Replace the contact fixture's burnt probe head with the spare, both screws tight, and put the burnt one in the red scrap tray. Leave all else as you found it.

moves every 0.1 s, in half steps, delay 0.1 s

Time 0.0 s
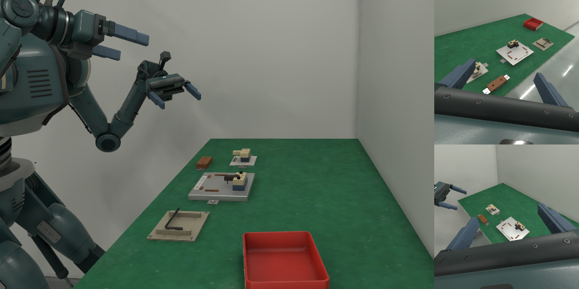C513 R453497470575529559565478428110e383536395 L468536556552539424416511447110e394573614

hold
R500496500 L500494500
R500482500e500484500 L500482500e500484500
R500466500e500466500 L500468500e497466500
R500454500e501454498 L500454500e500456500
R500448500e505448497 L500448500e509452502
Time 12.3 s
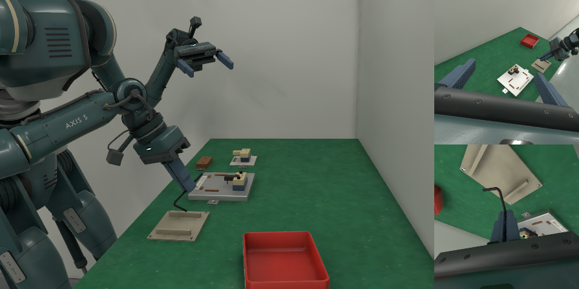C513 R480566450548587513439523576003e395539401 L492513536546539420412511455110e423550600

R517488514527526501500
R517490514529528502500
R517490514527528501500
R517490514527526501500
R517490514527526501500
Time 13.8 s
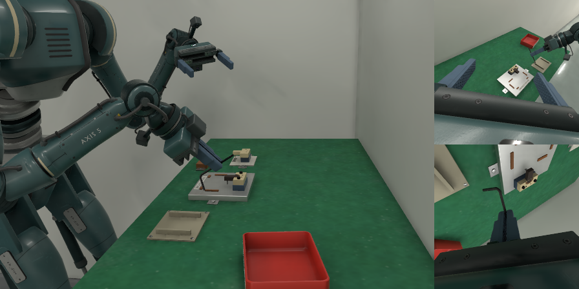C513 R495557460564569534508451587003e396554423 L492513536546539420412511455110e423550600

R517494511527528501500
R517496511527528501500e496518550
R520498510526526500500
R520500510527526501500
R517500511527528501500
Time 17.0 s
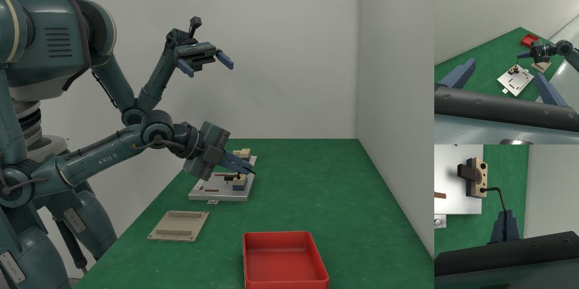C513 R510562468582549530546413517003e394560450 L492513536546539420412511455110e423550600

R500502503
R499502502
R497500500
R497500498
R498500496
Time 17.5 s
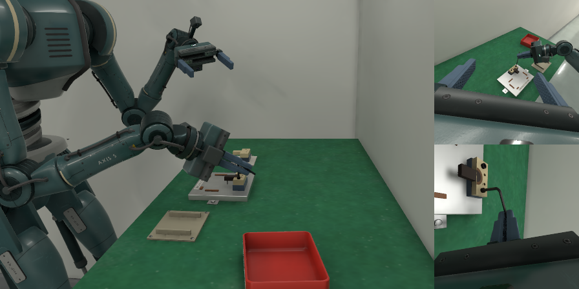C513 R510562468582549530546413517003e394560451 L492513536546539420412511455110e423550600

R501502496
R504502498
R503500500
R502500501
R499500502
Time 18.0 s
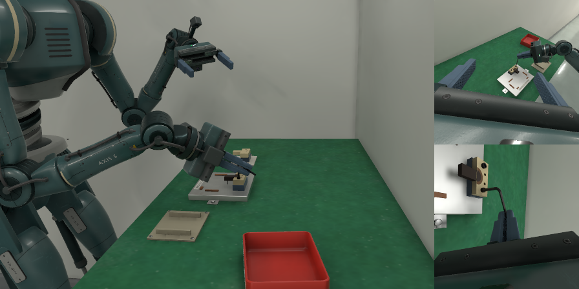C513 R510563468582549530546413517003e394560450 L492513536546539420412511455110e423550600

hold
hold
hold
R500502500
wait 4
R505500504500484500500
R511500506500470500500
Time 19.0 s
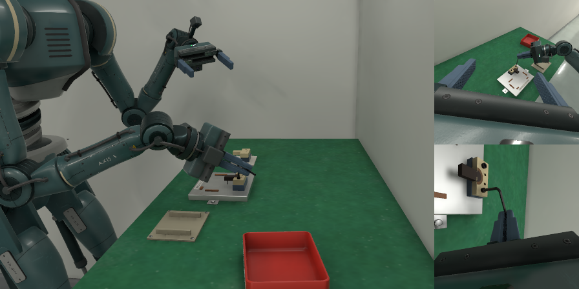C513 R510563468582549530546413517003e394560451 L492513536546539420412511455110e423550600

R514500508499464502500
R513500510499464502500
R513500510500466500500
R513500510500466500500
R511498511498466499500
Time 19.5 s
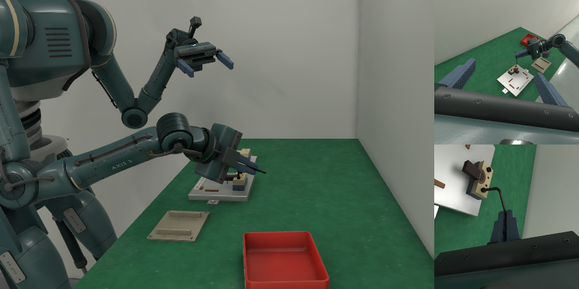C513 R513563471568550554539413530003e403556436 L492513536546539420412511455110e423550600

R511498511498466499500
R510500513501466498500
R510500513501466498500
R509498515498466499500
R506498515498466499500
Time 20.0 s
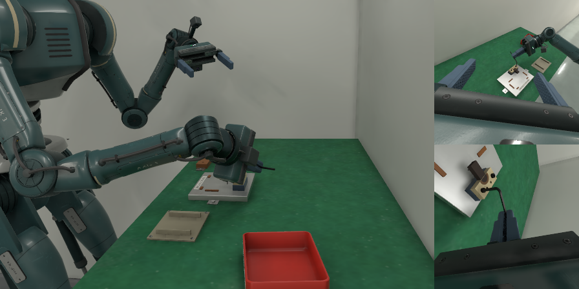C513 R516563474547549573527413541003e416549431 L492512536546539420412511455110e423550600

R506500515500466500500
R506500515500468500500
R503498510500480500500
hold
hold
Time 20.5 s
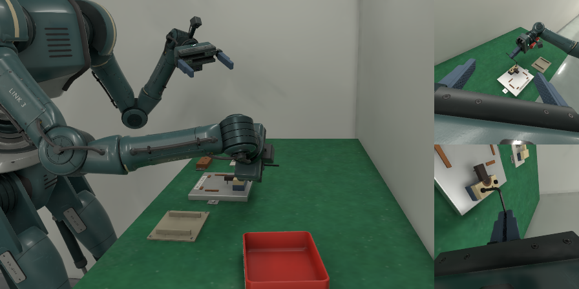C513 R517563477524550583514413548003e429540432 L492513536546539420412511455110e423550600

hold
R500502497500504500500
R498502496500508500500
R498500496502508501500
R497494498502504501500
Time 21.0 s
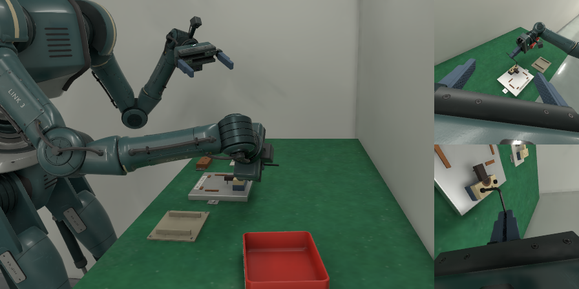C513 R517563477526550583515413548003e427542431 L492512536546539420412511455110e423550600

R498488499500504500500
R497484500500510500500
R497486500500516500500
R496490502500526500500
R495492503500534500500
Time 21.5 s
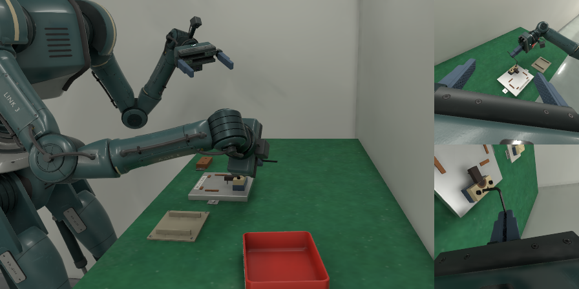C513 R516560477535550579520413545003e421546431 L492513536546539420412511455110e423550600

R493494505500536500500
R495494503500536500500
R493496502500536500500
R492498504500536500500
R492500504500536500500
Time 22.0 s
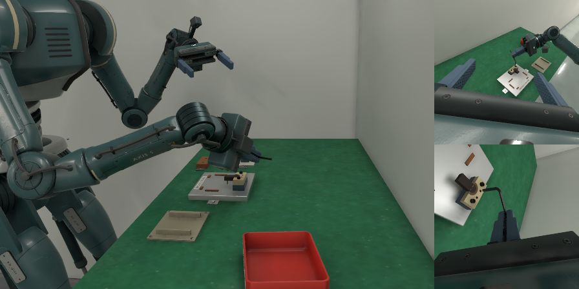C513 R514558478560550563534413536003e409553435 L492513536546539420412511455110e423550600

R493500502500536500500
R492500501500536500500
R492502501500536500500
R492506501498534499500
R492506501498532499500
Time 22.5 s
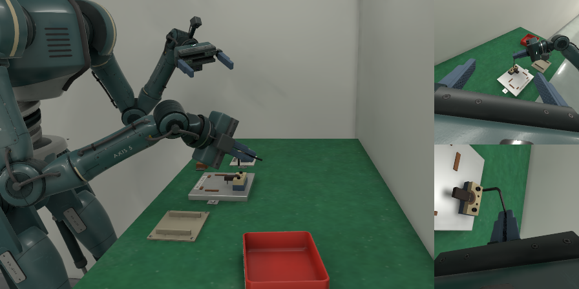C513 R512558478576550542544413524003e401558444 L492513536546539420412511455110e423550600

R493508499500522500500
R496508499500512500500
R498508499
hold
R500504500
